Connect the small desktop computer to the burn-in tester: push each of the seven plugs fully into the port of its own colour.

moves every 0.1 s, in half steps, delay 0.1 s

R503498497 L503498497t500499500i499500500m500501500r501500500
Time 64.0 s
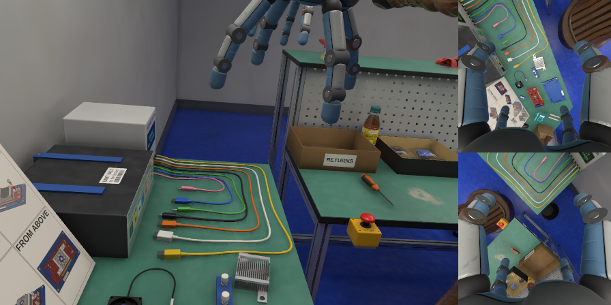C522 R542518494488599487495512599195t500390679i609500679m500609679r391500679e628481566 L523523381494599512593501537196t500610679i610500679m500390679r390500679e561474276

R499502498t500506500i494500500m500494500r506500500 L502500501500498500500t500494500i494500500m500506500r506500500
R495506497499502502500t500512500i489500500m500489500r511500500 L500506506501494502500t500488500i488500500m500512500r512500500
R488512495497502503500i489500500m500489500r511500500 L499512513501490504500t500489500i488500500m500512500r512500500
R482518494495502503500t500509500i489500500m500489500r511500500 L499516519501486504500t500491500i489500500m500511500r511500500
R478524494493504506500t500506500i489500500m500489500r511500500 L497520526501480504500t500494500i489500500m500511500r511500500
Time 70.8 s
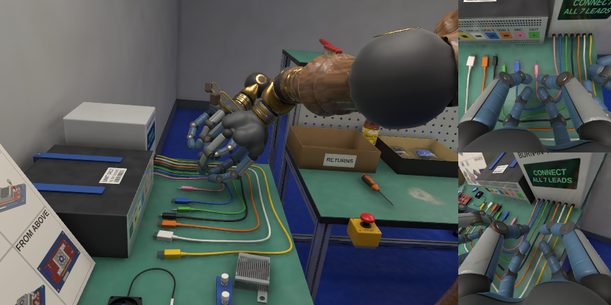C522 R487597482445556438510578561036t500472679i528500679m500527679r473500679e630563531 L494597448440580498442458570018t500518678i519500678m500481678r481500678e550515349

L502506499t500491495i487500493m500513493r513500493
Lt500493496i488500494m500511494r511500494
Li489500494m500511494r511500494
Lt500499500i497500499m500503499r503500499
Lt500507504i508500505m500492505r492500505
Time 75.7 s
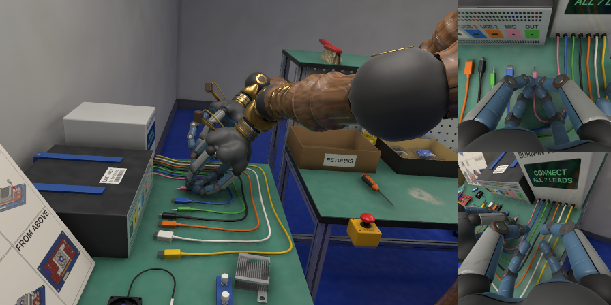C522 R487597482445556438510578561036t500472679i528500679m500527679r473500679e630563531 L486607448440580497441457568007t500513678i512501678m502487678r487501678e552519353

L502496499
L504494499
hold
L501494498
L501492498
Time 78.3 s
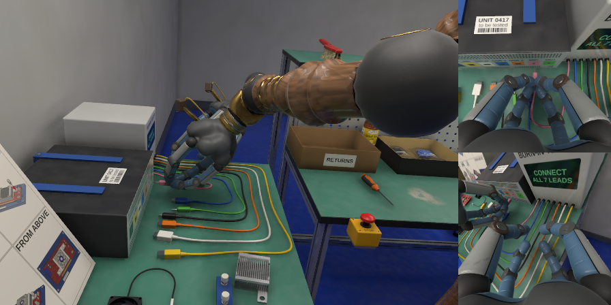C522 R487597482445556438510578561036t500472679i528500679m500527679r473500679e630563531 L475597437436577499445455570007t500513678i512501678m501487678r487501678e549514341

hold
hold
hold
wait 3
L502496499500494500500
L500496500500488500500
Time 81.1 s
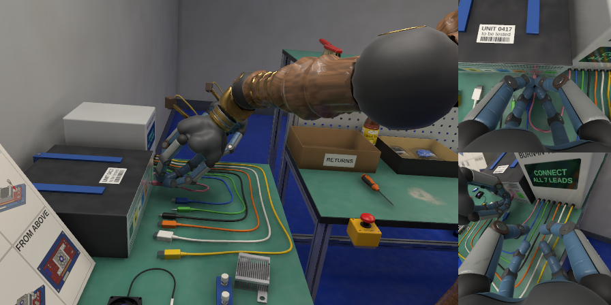C522 R488597482445556438510578561036t500472679i528500679m500527679r473500679e630563531 L470596437437577496440455566008t500512678i511500678m499485679r485498679e549514346

L482496494
L481498493
L481498493
hold
hold
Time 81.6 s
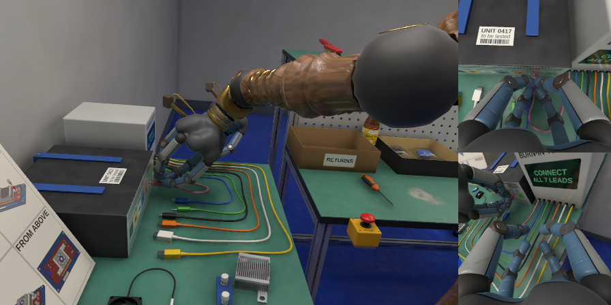C522 R488597482445556438510578561036t500472679i528500679m500527679r473500679e630563531 L469596437437578496440455566011t500512678i511500678m497482680r484497679e549513346

hold
hold
L485500492
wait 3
L485498492
hold
hold
L487498491
hold
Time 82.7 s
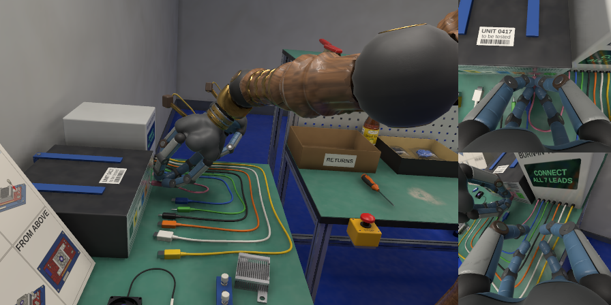C522 R488597482445556438510578561036t500472679i528500679m500527679r473500679e630563531 L469596437437578496440455566011t500512678i511500678m497483680r484498679e549513346

hold
hold
L485498492
hold
hold
L485498492
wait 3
L485496490
hold
hold
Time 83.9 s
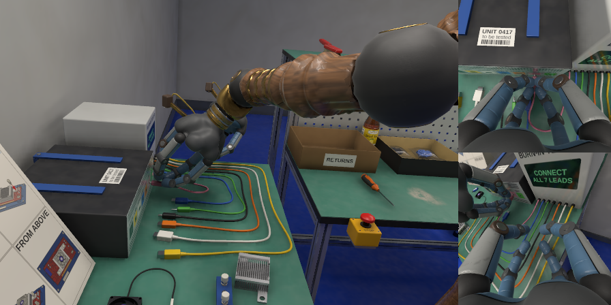C522 R488597482445556438510578561036t500472679i528500679m500527679r473500679e630563531 L468595436437577496440455566008t500512678i511500678m499485679r484501679e549513345

L498498494
hold
hold
hold
hold
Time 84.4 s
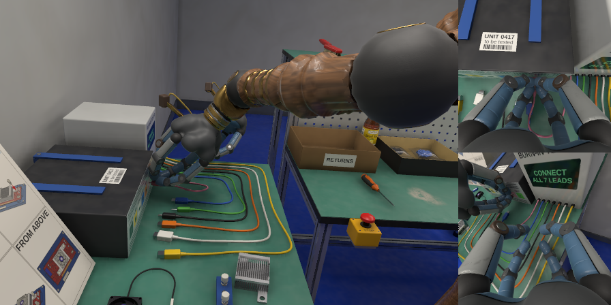C522 R487597482445556438510578561036t500472679i528500679m500527679r473500679e630563531 L466595436436577496441454566006t500512678i511500678m500487678r485502679e549513345

L501494498
L503492497t500501500i500500499m500501499r503498498
L510494499t500504501i504500501m500498500r499498499
L519496501499500502500t500506501i507500501m500495501r497498500
L527496501498502509500m500495501r496498500
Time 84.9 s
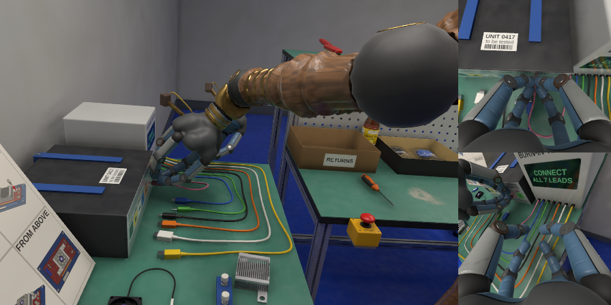C522 R487597482445556438510578561036t500472679i528500679m500527679r473500679e630563531 L468594436435576495441454566011t500516679i514500678m500485678r484501678e549513345

L532496502499504513500
L530500502500504515500e500500500
L523500500500502515500e498492507
L515500500499502511500e497488511
L510500499500502506500e497488511
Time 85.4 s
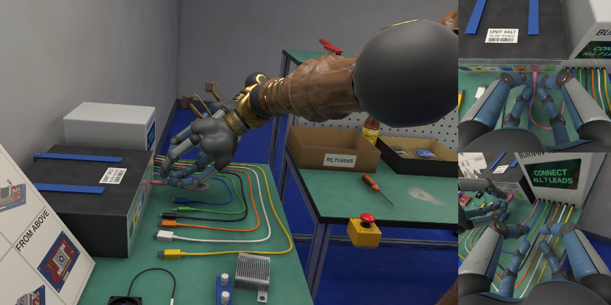C522 R487597482445556438510578561036t500472679i528500679m500527679r473500679e630563531 L474594437426568497449448568018t500519679i518500679m500481679r481500679e549511343

hold
hold
hold
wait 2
L495500497
L489504497
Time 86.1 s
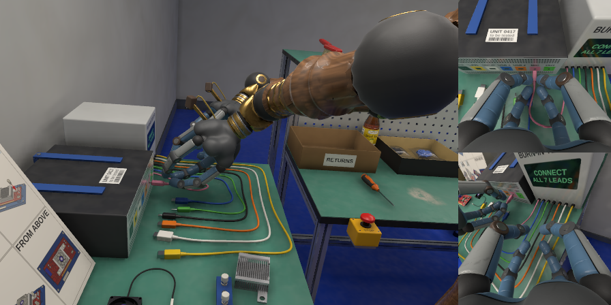C522 R487597482445556438510578561036t500472679i528500679m500527679r473500679e630563531 L474594437426567497450447569018t500519679i518500679m500481679r481500679e548510343

L489508497
L491510498t500497500i498500500m500503500r502500500
L495508497t500495500i495500500m500506500r505500500
L499506496t500495500
Lt500496500i495500500r505500500
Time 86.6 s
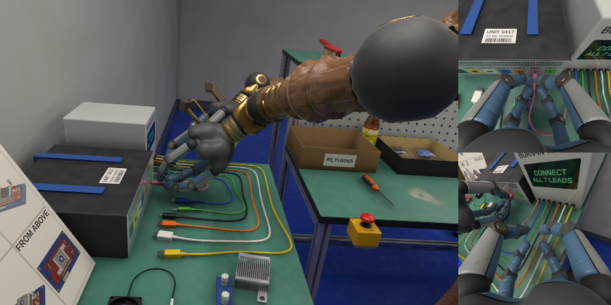C522 R487597482445556438510578561036t500472679i528500679m500527679r473500679e630563531 L471597436426567497450447569012t500515679i516500679m500484680r483500679e549512344

L501498498t500497499i496500498m499505497r505500498
Lt500496498i495500498m499506497r506500497
Lt500499500i499500500m499502499r503499499
Lt500500501
Lr503499500
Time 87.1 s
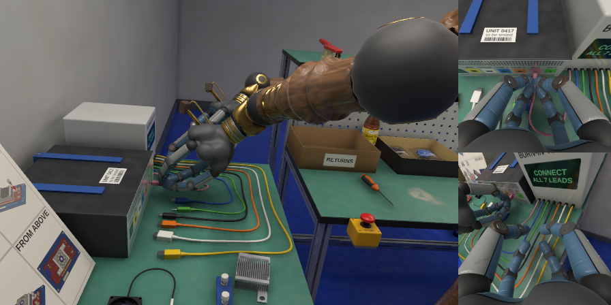C522 R487597482445556438510578561036t500472679i528500679m500527679r473500679e630563531 L471597436426567497450447569007t500512679i513500679m501486679r485501679e549512344

Lr504499499
Lm498503499
L500498500t500500499r504499498
L496498501r505499498
L496498499m498504498
L493498498
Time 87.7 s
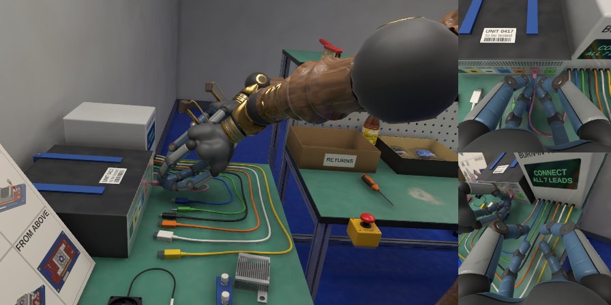C522 R487597482445556438510578561036t500472679i528500679m500527679r473500679e630563531 L471597437426567497450447569008t500513679i513500679m500486680r486500680e549512345

L491498496
L489496497m499505498r505499497
L486496495m499505497r506499497
L486496493m499506497
L488498493r507500496
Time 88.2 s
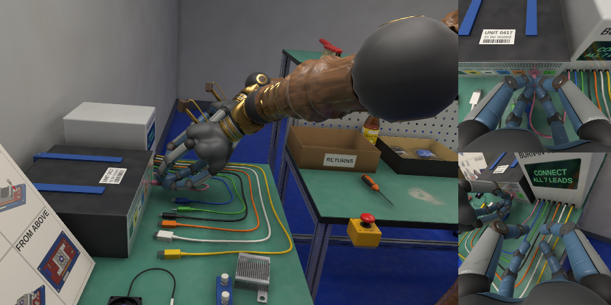C522 R488597482445556438510578561036t500472679i528500679m500527679r473500679e630563531 L470597437426567497450448569009t500513679i513500679m499485680r485499680e549511345

L488498493m500507497
Lm500508496r508500496
hold
L488498495m500509496r509501496
L486498493
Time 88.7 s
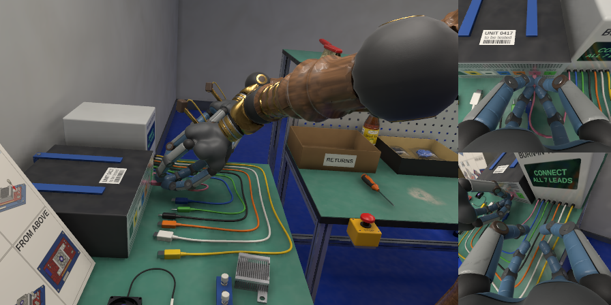C522 R488597482445556438510578561036t500472679i528500679m500527679r473500679e630563531 L470597437426568497450448569009t500513679i513500679m499485680r485499680e549511345

L484496494m500510495r510501495
L481496493
L480496493m500510495
L481496493r510500495
L480496493m500510495r511500495
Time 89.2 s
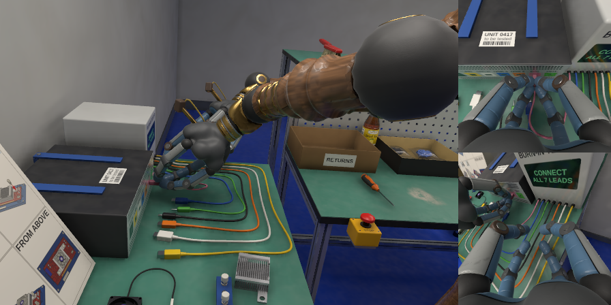C522 R488597482445556438510578561036t500472679i528500679m500527679r473500679e630563531 L469597437427568497449448569008t500513679i513500679m500486679r485500680e549511345

L479496491
L477496492m500511495r512500494
Lr512501494
Lm501512494r513501493
Lm501513494
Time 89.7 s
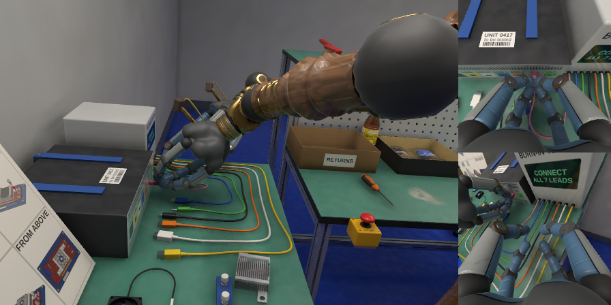C522 R488597482445556438510578561036t500472679i528500679m500527679r473500679e630563531 L469597437427568498449448569008t500513679i513500679m499485680r485500680e549511345

Lr514501493
L479498491
L486500493m501514493r514501492
L493500496r515501492
L498500499
L502500499t500503500i503500500m500510494r511500493
Lt500506500i506500500m499505494r506499493
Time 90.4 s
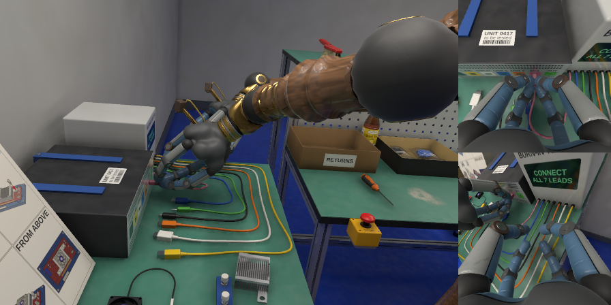C522 R487597482445556438510578561036t500472679i528500679m500527679r473500679e630563531 L469597437426568497449448569006t500514679i514501679m502488679r488502679e549512345

L499498498t500505500m499503494r504498494
Lm498501495r503497495
Lm498500497r501497497
Lm498499499r500497498
L504496499m497498501r500497500
L508490498m497498502r499497501
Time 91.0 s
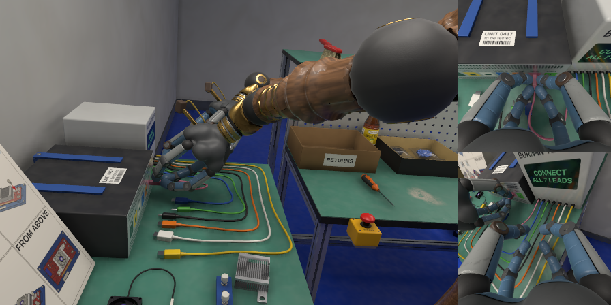C522 R487597482445556438510578561036t500472679i528500679m500527679r473500679e630563531 L469597437426567497450447568013t500519679i519500679m501487674r487501674e549512345

L510482499m498497502r498498502
L516478498m499497502
L520478499m501497503r497501503
L515486500r497501503
Lr497501502
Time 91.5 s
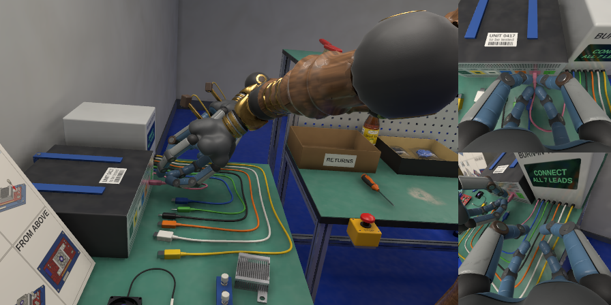C522 R488597482445556438510578561036t500472679i528500679m500527679r473500679e630563531 L472593437426567497450447569017t500519679i519500679m499482678r483499678e548510343

hold
hold
L516496490499498496500
L534496480500496492500
L549496472501492489500
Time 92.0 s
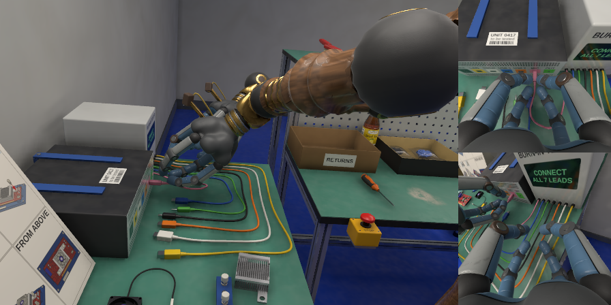C522 R487597482445556438510578561036t500472679i528500679m500527679r473500679e630563531 L475593436427568496448449568018t500519679i519500679m500482679r481500679e548509341

L558500468502490485500
L562504467502492483500
L559510466500492484500e500502477
L549518472501492487500
L534524480500494492500
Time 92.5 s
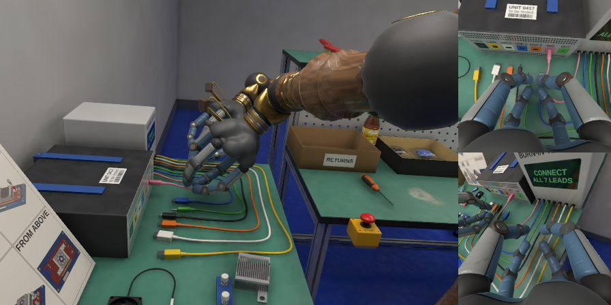C522 R487597482445556438510578561036t500472679i528500679m500527679r473500679e630563531 L489594428436577493438454564018t500519679i519500679m500482679r481500679e548510334

L522520488500496494500
L511510493
hold
hold
hold
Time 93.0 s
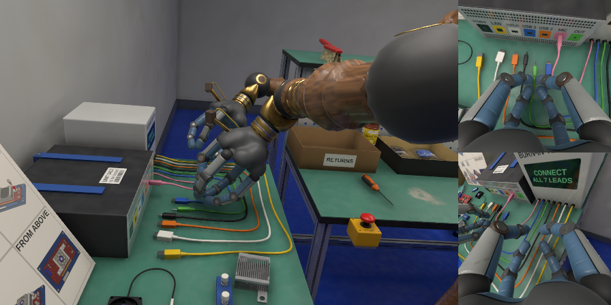C522 R487597482445556438510578561036t500472679i528500679m500527679r473500679e630563531 L494599425440580491434457561018t500519679i519500679m500482679r481500679e549512332

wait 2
L493502498500502500500
L484508496
L476514494500504500500
L471520493
L480520493500502500500
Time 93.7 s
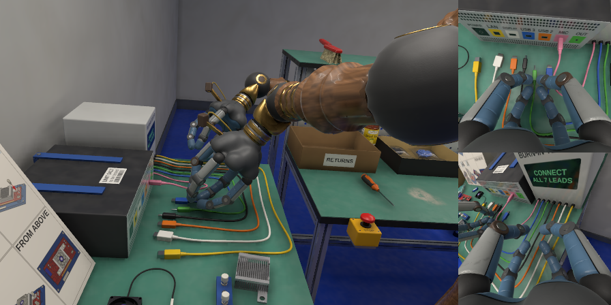C522 R487597482445556438510578561036t500472679i528500679m500527679r473500679e630563531 L489602425440580492435457563018t500519679i519500679m500482679r481500679e549513332

L493516498
L500506500
hold
hold
L501502498
L501508498t500497500i496500500m500503500r503500500
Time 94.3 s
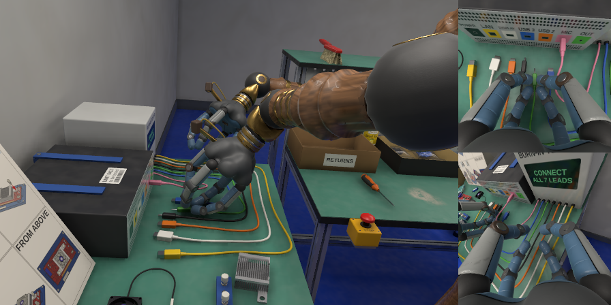C522 R488597482445556438510578561036t500472679i528500679m500527679r473500679e630563531 L488604424440580493435458563018t500519679i519500679m500482679r481500679e549514333

L504510499t500495500i494500500m500506500r505500500
L504508499t500495500
L501506498t500499499i497500498m499502499r501500499
Lt500496498i494500497m499505497r504499498
Lr504499498
